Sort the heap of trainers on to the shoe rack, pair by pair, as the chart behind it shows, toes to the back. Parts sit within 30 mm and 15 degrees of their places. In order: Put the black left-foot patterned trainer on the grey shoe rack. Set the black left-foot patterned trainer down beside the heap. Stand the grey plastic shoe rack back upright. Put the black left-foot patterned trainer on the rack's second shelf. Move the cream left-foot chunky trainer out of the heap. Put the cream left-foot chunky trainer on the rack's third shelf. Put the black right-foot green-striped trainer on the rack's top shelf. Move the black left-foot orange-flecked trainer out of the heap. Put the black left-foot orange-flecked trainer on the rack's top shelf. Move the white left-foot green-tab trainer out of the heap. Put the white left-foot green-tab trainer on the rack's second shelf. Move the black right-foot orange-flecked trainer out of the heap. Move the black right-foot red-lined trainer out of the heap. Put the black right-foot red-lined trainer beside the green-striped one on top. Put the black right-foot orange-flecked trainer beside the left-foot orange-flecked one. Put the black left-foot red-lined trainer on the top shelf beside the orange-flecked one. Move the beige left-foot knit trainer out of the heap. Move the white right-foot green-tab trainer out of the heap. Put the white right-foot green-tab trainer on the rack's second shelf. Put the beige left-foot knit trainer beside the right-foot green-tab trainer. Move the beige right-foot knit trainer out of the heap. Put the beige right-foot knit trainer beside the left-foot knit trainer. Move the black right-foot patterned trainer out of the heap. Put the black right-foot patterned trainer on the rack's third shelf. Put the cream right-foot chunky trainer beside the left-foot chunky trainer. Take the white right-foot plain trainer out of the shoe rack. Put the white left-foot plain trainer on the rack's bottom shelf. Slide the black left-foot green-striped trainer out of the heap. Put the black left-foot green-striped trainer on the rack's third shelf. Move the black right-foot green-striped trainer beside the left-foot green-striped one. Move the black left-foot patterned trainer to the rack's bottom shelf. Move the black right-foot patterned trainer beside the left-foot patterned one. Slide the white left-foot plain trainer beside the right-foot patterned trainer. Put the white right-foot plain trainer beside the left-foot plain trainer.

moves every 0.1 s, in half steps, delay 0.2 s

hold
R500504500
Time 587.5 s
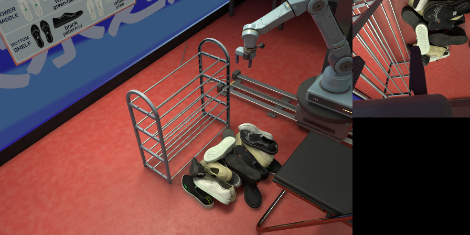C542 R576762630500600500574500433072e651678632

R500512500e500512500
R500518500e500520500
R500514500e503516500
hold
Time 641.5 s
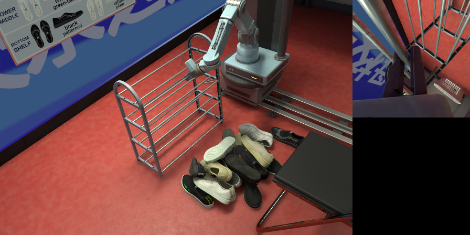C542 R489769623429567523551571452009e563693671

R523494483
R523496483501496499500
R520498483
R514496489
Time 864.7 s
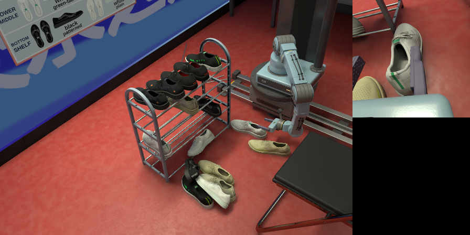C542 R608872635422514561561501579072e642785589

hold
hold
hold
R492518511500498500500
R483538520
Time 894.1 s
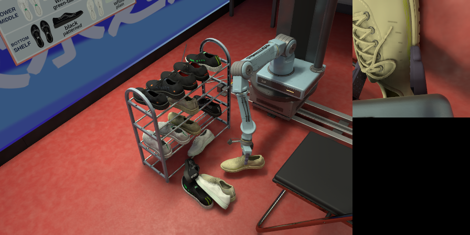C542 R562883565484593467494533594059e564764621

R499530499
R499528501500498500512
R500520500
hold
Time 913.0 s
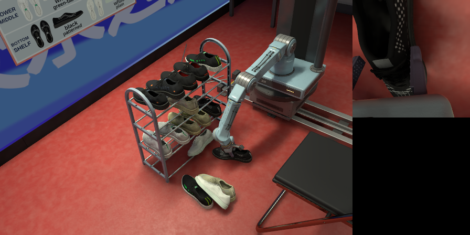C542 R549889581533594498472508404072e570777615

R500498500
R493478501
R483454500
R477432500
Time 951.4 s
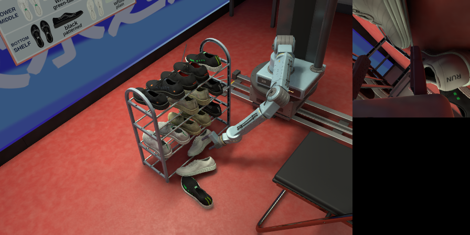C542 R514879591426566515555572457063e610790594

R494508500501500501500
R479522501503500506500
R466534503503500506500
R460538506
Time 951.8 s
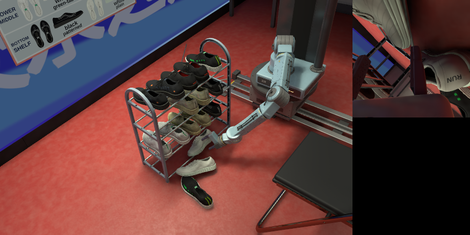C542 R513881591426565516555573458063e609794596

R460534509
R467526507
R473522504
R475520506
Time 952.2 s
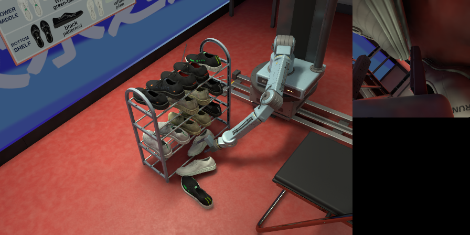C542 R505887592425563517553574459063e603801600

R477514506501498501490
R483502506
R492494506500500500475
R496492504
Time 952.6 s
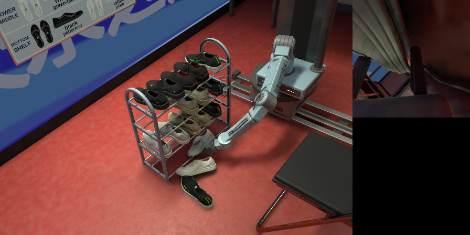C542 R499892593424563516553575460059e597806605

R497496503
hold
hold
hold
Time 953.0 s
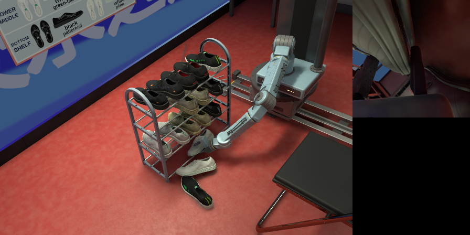C542 R498890594424563517553575460047e596804604

R501504501499500499490
R501504501499500499490
R504498499
R514484494
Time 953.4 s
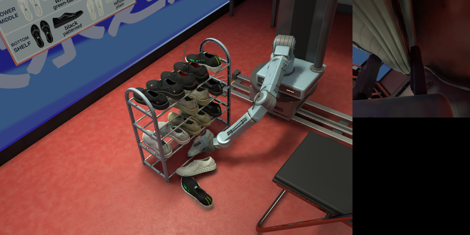C542 R498890594424562516552575460044e597805604

R523470489
R525462486499500499490
R530464490500502500490
R540470494501508499490
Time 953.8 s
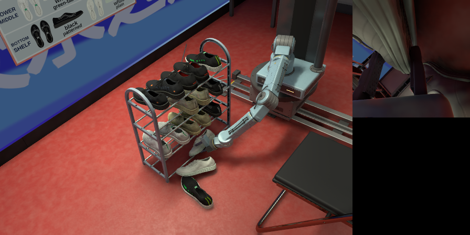C542 R501886593424563516553574459041e601799600

R552480498501512499490
R561488504500516500500
R566496507501518501500
R568496508503520500500
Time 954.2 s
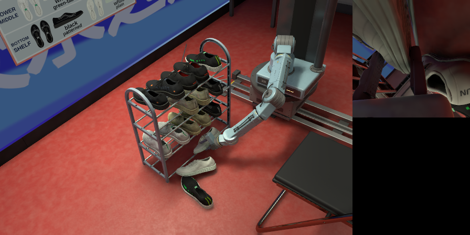C542 R509880592425563519551574457040e607794596

R569498507501520499500
R564498507500518500500
R547498504500512500500
R523498503
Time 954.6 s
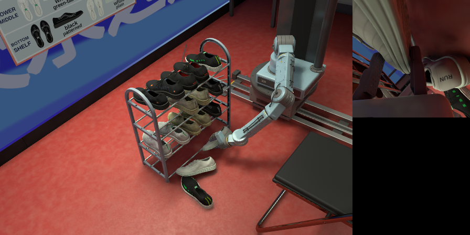C542 R526880593429563531544574449040e620791592

hold
R500500500
hold
R500500500503502500500
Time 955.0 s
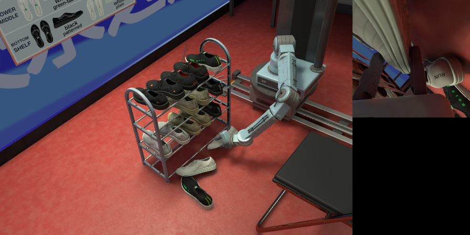C542 R530880594430563533542574447040e622790591

R501500501
R518500513503510500500
R537500528503520500500
R554502539503530500500
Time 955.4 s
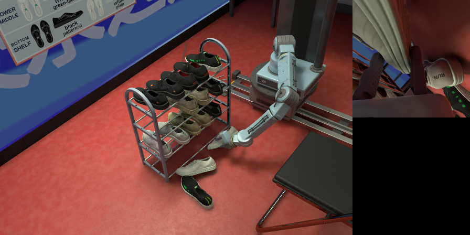C542 R532880595432563537540575447040e623790591

R565502548504538499500
R569502552506540500500
R571502551506540500500
R572504552504540499500
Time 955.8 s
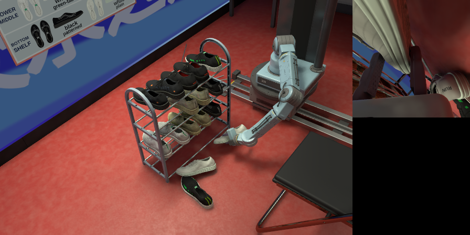C542 R543880603441562552528576441040e626789591

R571502551504540499500
R571502551506540500500
R574502551506540500500
R569502552506540497500
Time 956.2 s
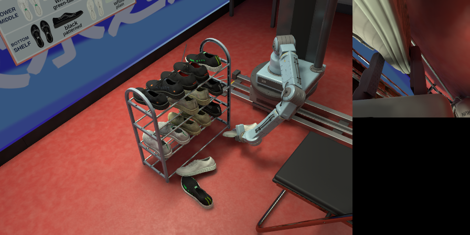C542 R560881615462560570507578437040e630786590

R564502555506540497500
R550504566504540499500
R537506576504540499500
R528506582504538499500
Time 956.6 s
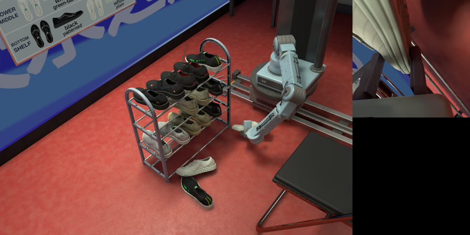C542 R574882627484558580489580440040e628785590

R528506579504536499500
R527506578504536499500
R526506576504536499500
R520510562504530499500
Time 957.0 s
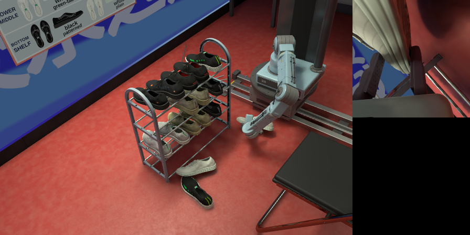C542 R579883643504556583475581447040e621785591

R514514545501520499500
R506518528500510500500
R500524517500502500524
R499518507
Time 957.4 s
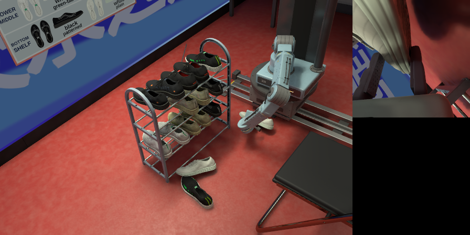C542 R583886655520554581466582454040e611788594

hold
hold
hold
hold
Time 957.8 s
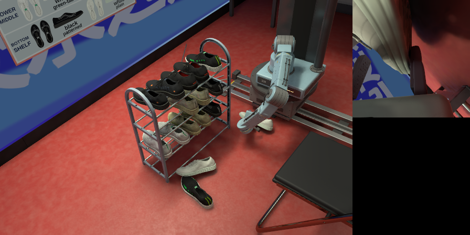C542 R583889656520554581466582454064e610791595

R500500497
R497504486493500501500
R493508473483500503500
R490510465482500504500
R489512460484500504500
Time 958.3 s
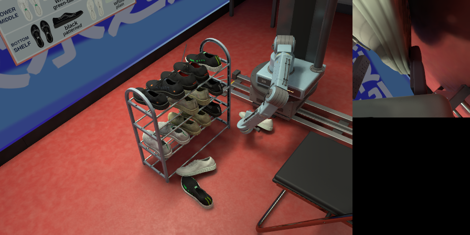C542 R582889654520558579465580451064e609789595

R489520460496500501500
R490524462508500497500
R491522460514500497500
R490514459511500497500
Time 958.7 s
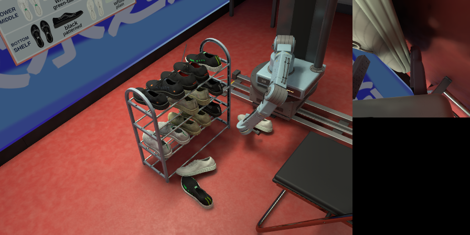C542 R580893646519563575464576446064e608791595

R491498460
R491480466
R493468473500500500500
R494464480
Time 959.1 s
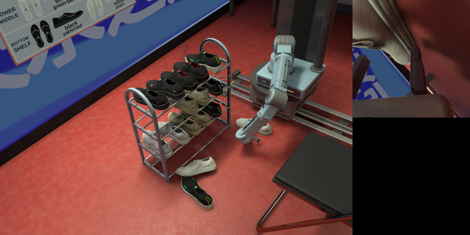C542 R578894637520558579465580451064e609793595

R497474489
hold
hold
hold
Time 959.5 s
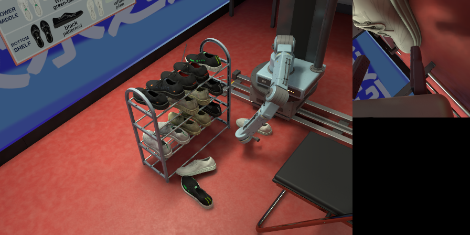C542 R577888634520558579465580451064e610789594

R500490494507496493508
R501476487516490484500
R501464479524482473500
R501454473532476465500
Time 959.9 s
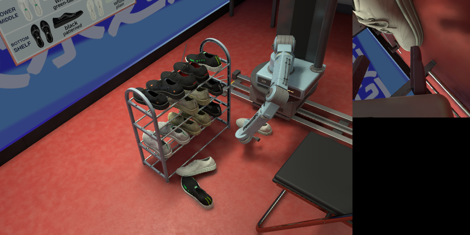C542 R577886633520552583472584454072e610790594

R501448470535474462500
R501448467538474462500
R501448467538474462500
R501448467537474460500
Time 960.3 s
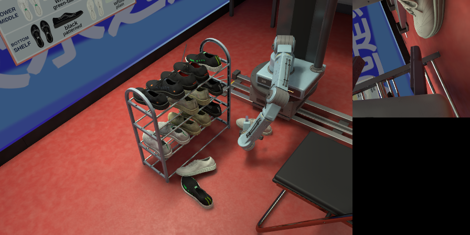C542 R577875626514525596503597474072e611794595

R499448467537474460500
R499452467537476463500
R499452467535476465500
R499452467534476463500
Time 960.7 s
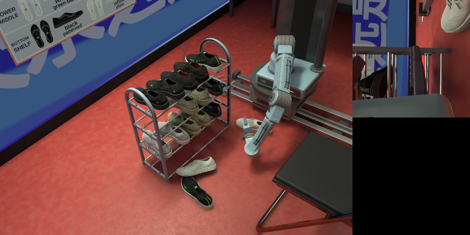C542 R577865620500500600530596500072e614797595

R497450466535476462500
R496450465535474462500
R494452460537472460500
R489456460535468462500
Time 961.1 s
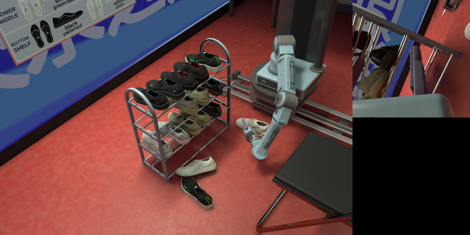C542 R576853612476476594554577534072e625799593

R470478465527462465500
R448502468517456469500
R428526470506450472500
R417540470499446473500
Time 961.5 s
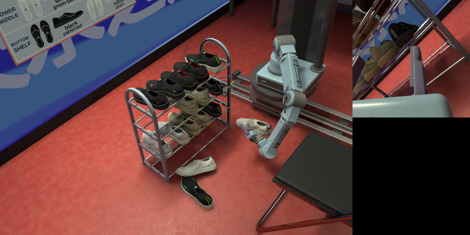C542 R570848604444468577557553563072e633796592

R412548472493444473500
R414550473493444473500
R415550472493444473500
R415550472493444473500e459488504
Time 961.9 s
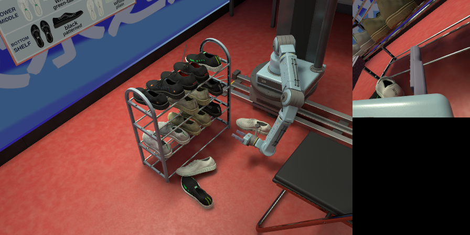C542 R552857598414483548537545582072e628793591

R417550470491446472500
R419550470491446472500
R424548472493448473500
R428544476494450475500
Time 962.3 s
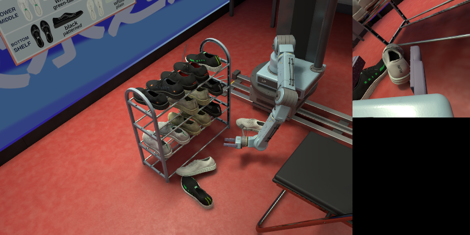C542 R534868591401503510510544589072e619792593

R433540479494454477500
R441538480493458479500
R450532482494464480500
R462524487496472484500
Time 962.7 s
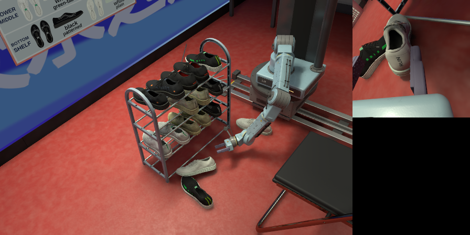C542 R520877586405520475487547587072e610796596

R477514494497484492500
hold
hold
hold
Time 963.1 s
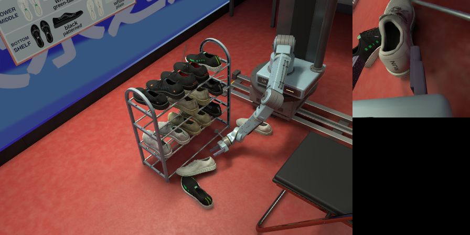C542 R515880584411526463479550584072e604798599

R483510486
R469524472
R462532468
R460532469
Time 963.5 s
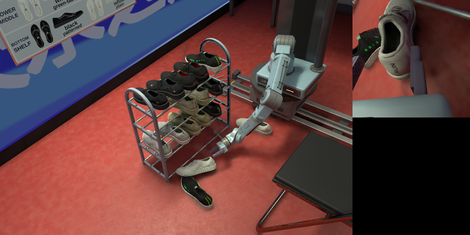C542 R512882581411525463479550584072e601801601

R463526475
R472522480
R475520483
R479518484499500499493
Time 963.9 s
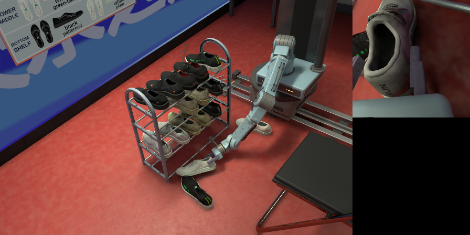C542 R504888575411525463479550584072e595808607

R487508487
R497498489500498500483
R500500494
R501500496
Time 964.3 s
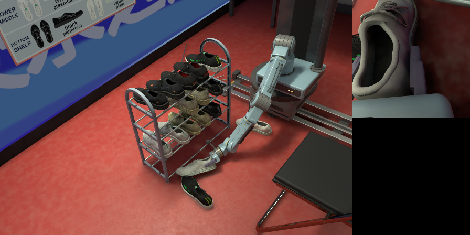C542 R501890572411525463479550584064e592811610

R501500496
hold
R500500500500500500490
R500500500500500500490
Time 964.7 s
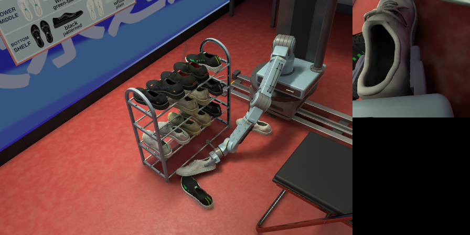C542 R501890572411526463479550584059e592811610

R500496500500500500490
R500480500
R501460499499502504500
R501442499497504506500
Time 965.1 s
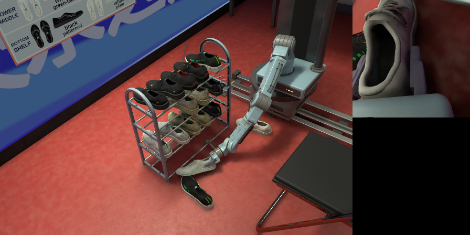C542 R501890572411526463479550584057e592811610

R504436501497504508500
R504436501497504508500
R504452501499504507500
R503472500
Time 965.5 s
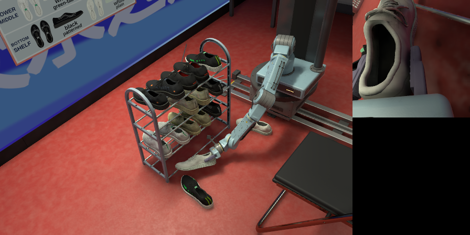C542 R502876572409521465479550584057e596799603

R500490500
hold
hold
B500501500
R500498500499500501500 B501509500
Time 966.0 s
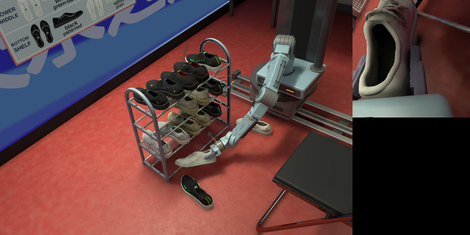C542 R502872572408520466479550584057e597797601

B501523500
B500539501
B500549501
B501552501
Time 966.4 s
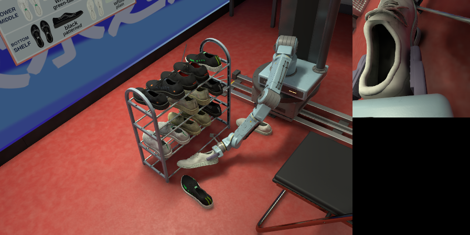C542 R507872568408520465479550584057e600797598

B501547500
B501536500
B500521500
hold
